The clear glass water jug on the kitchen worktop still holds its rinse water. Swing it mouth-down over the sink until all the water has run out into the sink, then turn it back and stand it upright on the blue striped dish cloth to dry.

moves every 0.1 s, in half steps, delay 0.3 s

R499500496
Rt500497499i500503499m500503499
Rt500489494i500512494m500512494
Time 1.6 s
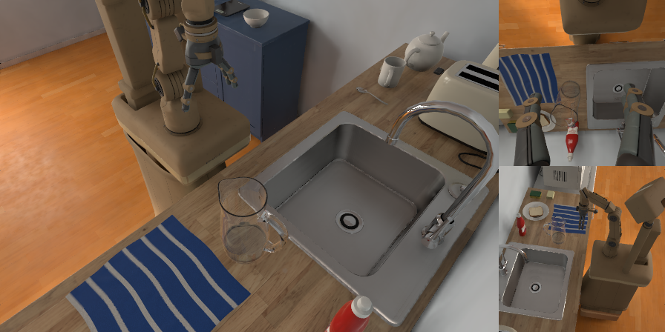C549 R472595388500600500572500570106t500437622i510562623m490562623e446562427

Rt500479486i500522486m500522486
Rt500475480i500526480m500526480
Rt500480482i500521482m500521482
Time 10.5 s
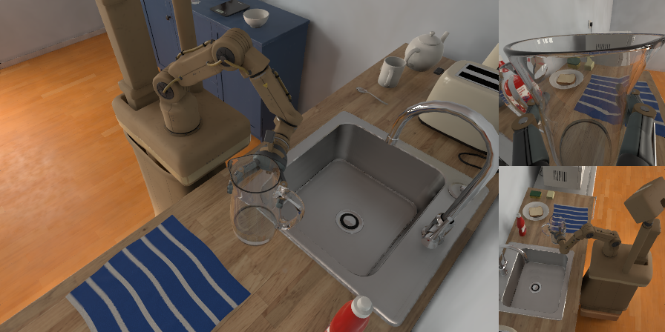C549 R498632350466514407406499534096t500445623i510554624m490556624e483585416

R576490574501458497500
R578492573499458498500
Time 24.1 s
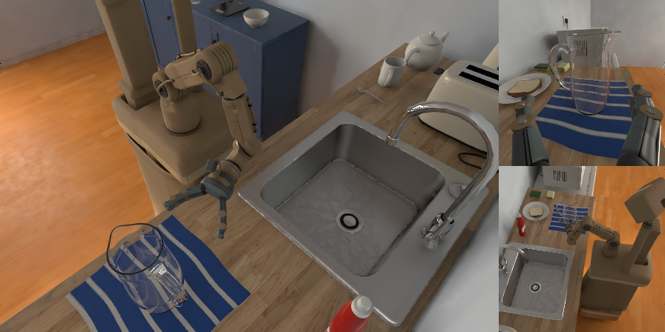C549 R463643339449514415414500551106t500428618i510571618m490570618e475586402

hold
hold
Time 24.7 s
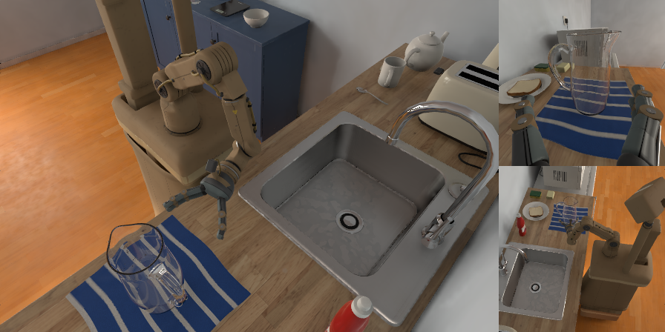C549 R462643339449514415414500551106t500428618i510571618m490570618e475586402

hold
hold
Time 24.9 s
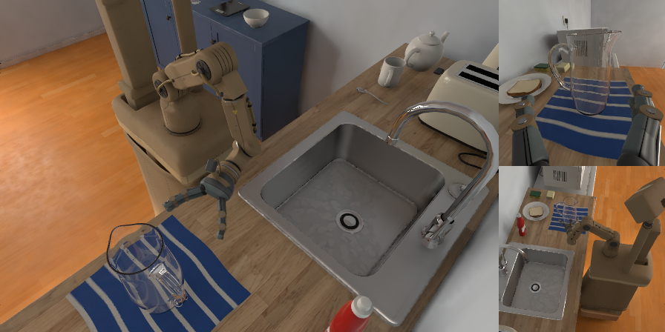C549 R462643339449514415414500551106t500428618i510571618m490570618e475586402

hold
hold
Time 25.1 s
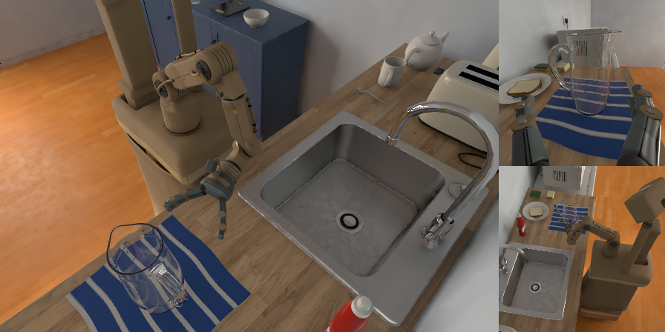C549 R462643339449514415414500551106t500428618i510571618m490570618e475586402

hold
hold
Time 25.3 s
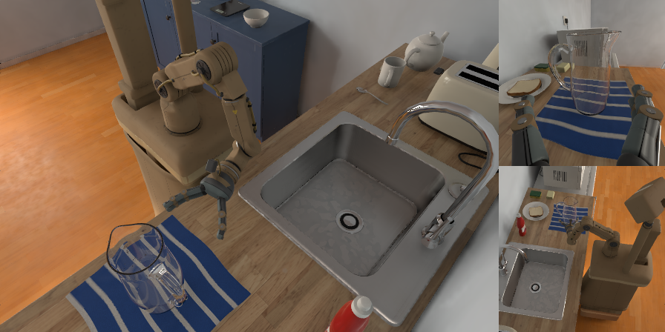C549 R462643339449514415414500551106t500428618i510571618m490570618e475586402

hold
hold
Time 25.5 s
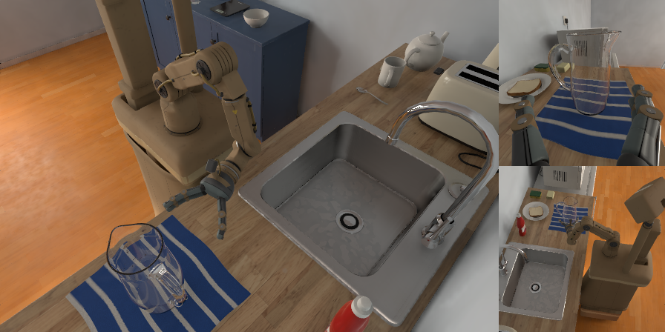C549 R462643339449514415414500551106t500428618i510571618m490570618e475586402

done
